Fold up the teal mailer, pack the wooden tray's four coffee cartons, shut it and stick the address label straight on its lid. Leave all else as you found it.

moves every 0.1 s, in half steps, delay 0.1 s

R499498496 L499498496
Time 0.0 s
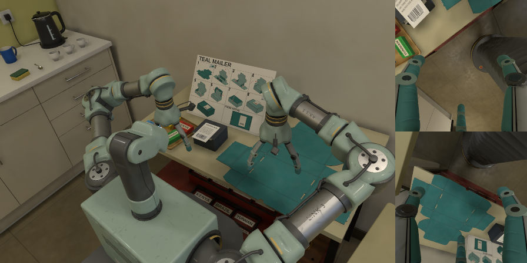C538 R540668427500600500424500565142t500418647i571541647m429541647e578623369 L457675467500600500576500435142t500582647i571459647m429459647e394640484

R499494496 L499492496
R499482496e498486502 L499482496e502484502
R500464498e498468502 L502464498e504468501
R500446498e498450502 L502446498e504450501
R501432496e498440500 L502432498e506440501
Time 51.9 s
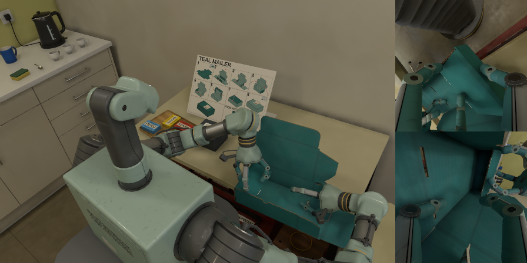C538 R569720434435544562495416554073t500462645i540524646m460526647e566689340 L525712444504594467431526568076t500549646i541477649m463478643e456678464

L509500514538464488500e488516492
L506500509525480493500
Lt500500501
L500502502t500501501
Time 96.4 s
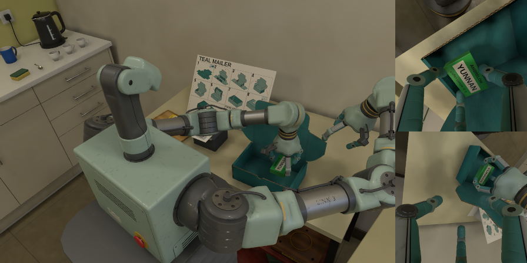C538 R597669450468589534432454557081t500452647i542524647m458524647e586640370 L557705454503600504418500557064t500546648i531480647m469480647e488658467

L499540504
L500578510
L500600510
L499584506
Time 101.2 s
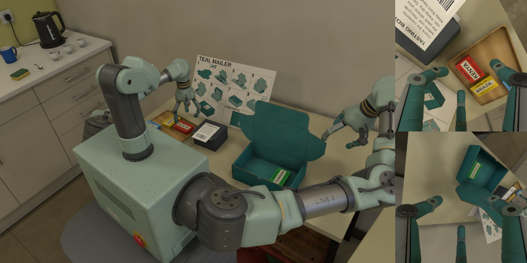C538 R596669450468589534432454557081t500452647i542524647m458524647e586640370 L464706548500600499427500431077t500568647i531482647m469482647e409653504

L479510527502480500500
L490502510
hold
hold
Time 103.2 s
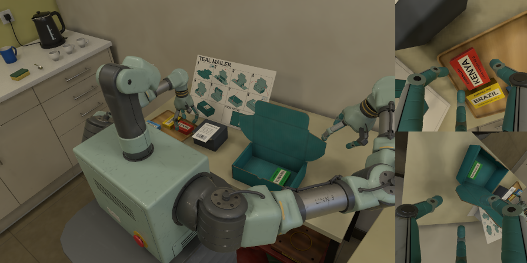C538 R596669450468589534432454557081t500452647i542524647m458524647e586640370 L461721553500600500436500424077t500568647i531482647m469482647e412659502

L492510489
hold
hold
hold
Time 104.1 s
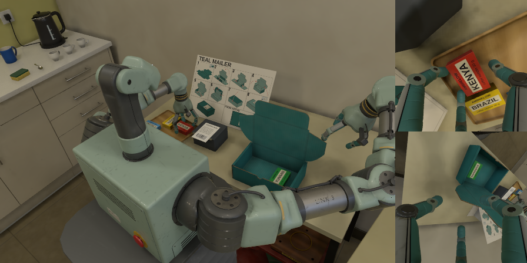C538 R596669450468589534432454557081t500452647i542524647m458524647e586640370 L460724552500600500435500424074t500563647i531482647m469482647e410661501

Lt500490500
Lt500490500
Lt500490500
Lt500490499
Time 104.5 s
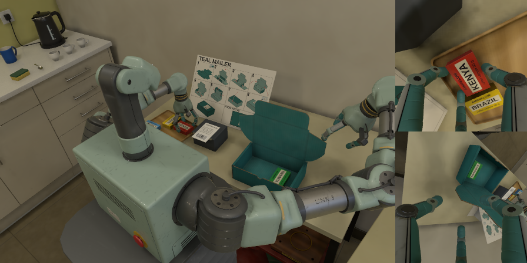C538 R596669450468589534432454557081t500452647i542524647m458524647e586640370 L460724552500600500435500424066t500551648i531482647m469482647e410661501

Lt500490499i500501500m500501500
Lt500489499
Lt500489499
Lt500489498
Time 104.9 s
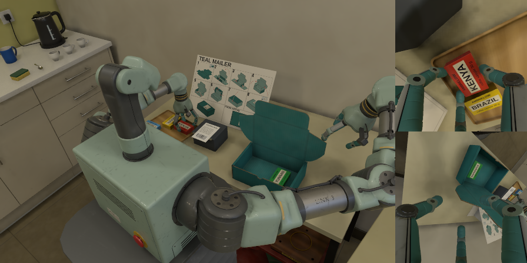C538 R596669450468589534432454557081t500452647i542524647m458524647e586640370 L460724552500600500435500424064t500546647i531480647m469479647e410661501

Lt500489498
Lt500489498
hold
L500490498
L500476498
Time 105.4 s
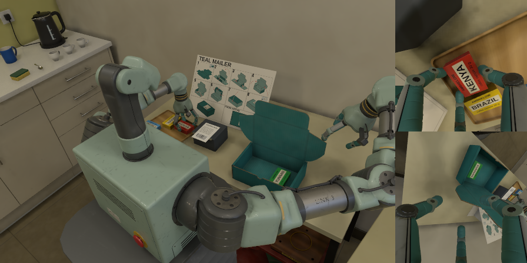C538 R596669450468589534432454557081t500452647i542524647m458524647e586640370 L460724552500600500435500424064t500544647i531478647m469478647e410661501

L501446496
L502410491
L518384470500514500500
L542380436500538500500
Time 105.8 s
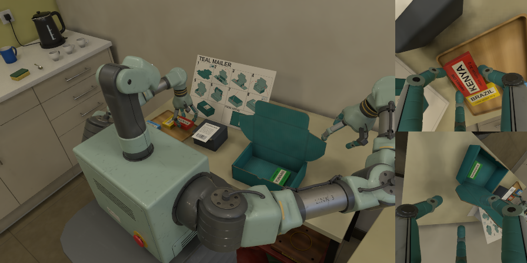C538 R596669450468589534432454557081t500452647i542524647m458524647e586640370 L460715552500600500435500424064t500544647i531478647m469478647e409658502

L570404402502566500500
L582440381502586502500e521496504
L587474368502598502500e535518499
L585494360502606502500
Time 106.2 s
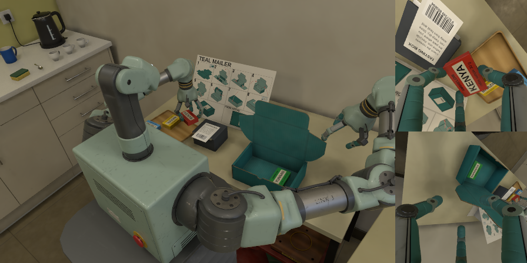C538 R596669450468589534432454557081t500452647i542524647m458524647e586640370 L470701537500600502413501451064t500544647i531478647m469478647e407652504

L585500356502610502500
L586502354502610500500
L589500355502604500500e580532490
L593502358502594500500e595534486
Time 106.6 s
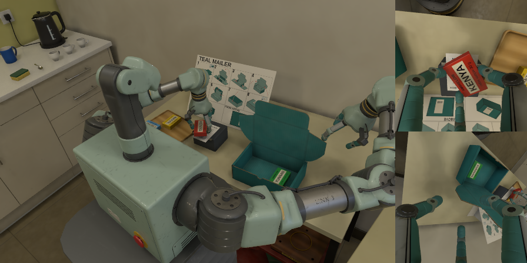C538 R596669450468589534432454557081t500452647i542524647m458524647e586640370 L485701513501600503401501512064t500544647i531478647m469478647e414656503

L601502367502578500500e612530481
L611502375502560500500e626520478
L625502384500538500500e643514469
L641502389e658508455
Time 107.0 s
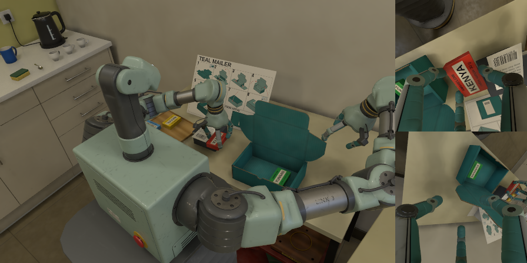C538 R596669450468589534432454557081t500452647i542524647m458524647e586640370 L502702491502600504415500553064t500544647i531478647m469478647e430661501

L655504390e671508436
L669504390e681504416
L675506388e679504396
L672504393e671500379
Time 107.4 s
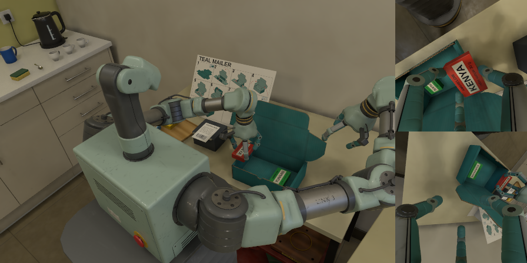C538 R596669450468589534432454557081t500452647i542524647m458524647e586640370 L528703473502600503418500557064t500544647i531478647m469478647e457661492

L656504403e649496373
L630502418e622490381
L592502440e587490407
L548500468
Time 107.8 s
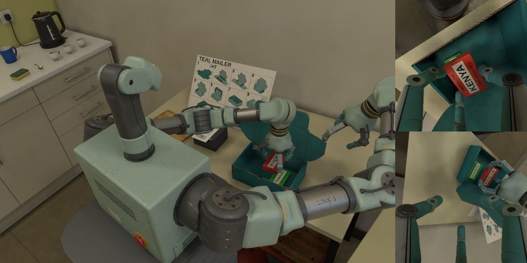C538 R597669450468589534432454557081t500452647i542524647m458524647e586640370 L555704456501600503418499557064t500544647i531478647m469478647e486660468

hold
L500498500
hold
hold
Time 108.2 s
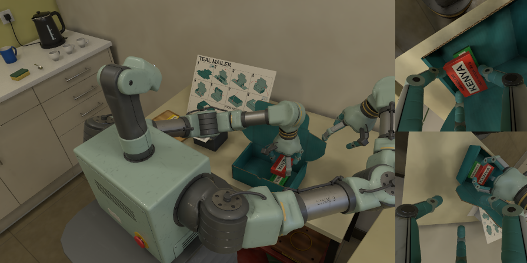C538 R596669450468589534432454557081t500452647i542524647m458524647e586640370 L558705455502600503418500557064t500544647i531478647m469478647e488660466

L499518504
L500538508
L500558508
L497560505
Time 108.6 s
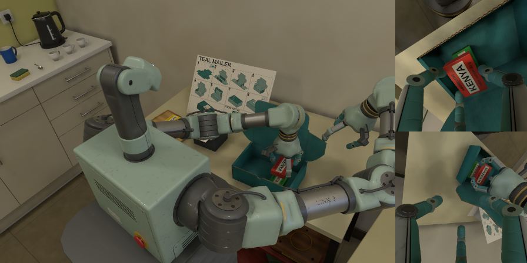C538 R597669450468589534432454557081t500452647i542524647m458524647e586640370 L558710456502600503418500557064t500544647i531478647m469478647e488662464

L496554501
L496544499
L498526498
hold
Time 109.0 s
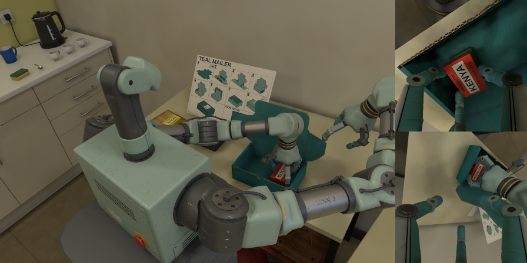C538 R597669450468589534432454557081t500452647i542524647m458524647e586640370 L558718456502600503418500557064t500544647i531478647m469478647e487666462

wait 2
L496498501502500500500
hold
Lt500509500i499506499m501506499
Li498507499
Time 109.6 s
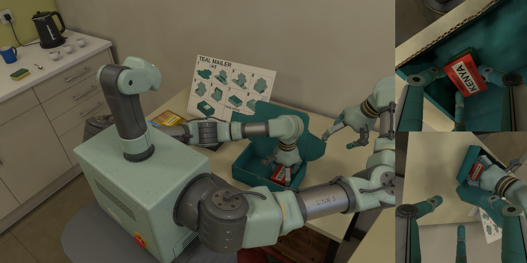C538 R597669450468589534432454557081t500452647i542524647m458524647e586640370 L558719456502600503418500557064t500544647i531478647m469478647e487667462

Lt500509500i497507499m502507499
L496496499t500509499i498506499m502505499
Lt500509499i499504500m500501500
Lt500509499i501499501m499498500
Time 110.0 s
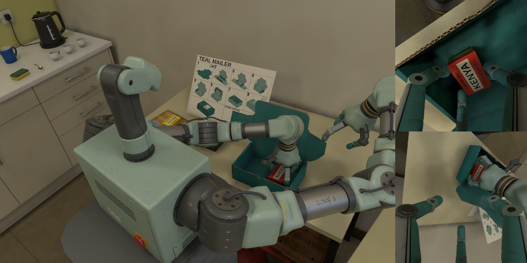C538 R597669450468589534432454557081t500452647i542524647m458524647e586640370 L558719456502600504418500557066t500557647i529486646m470485646e487667462

Lt500505500i502496501
Lm499498500
Lt500502500i501497500
Lt500502500m500499500
hold
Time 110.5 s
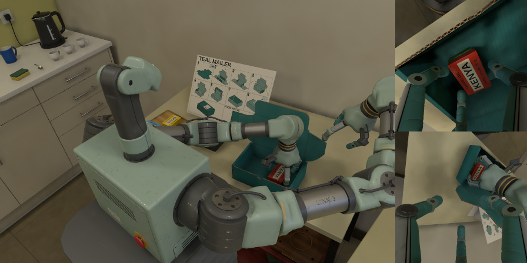C538 R597669450468589534432454557081t500452647i542524647m458524647e586640370 L558719456502600504418500557074t500565646i530483647m469483646e487667462

hold
Lt500501500
hold
L492496500t500501500
Lt500501500
hold
Lt500501500
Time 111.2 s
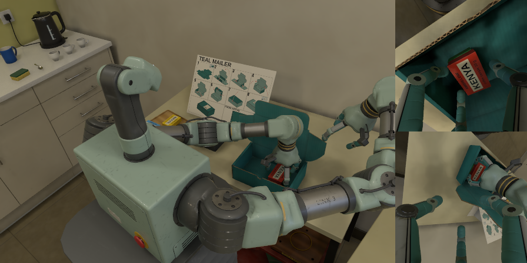C538 R597669450468589534432454557081t500452647i542524647m458524647e586640370 L558719456502600504418500557076t500567646i531482647m469482646e486667462

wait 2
L498476498
L500454498
L492430500
L478422504
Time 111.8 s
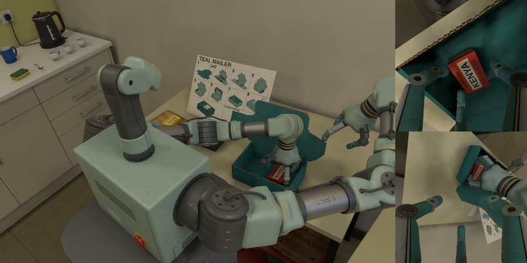C538 R597669450468589534432454557081t500452647i542524647m458524647e586640370 L558717456502600504418500557076t500568646i531482647m469482646e487666463

L449436519
L422454539
L385474567
L357480589e377506609
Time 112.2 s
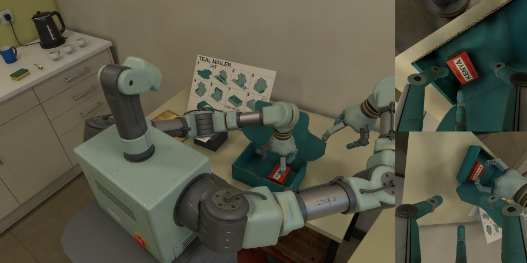C538 R597669450468589534432454557081t500452647i542524647m458524647e586640370 L550706460503600504418500557076t500568646i531482647m469482646e479662475

L328486607e346510614
L314488616e327508603
L312490618e318504589
L320492617e320502568
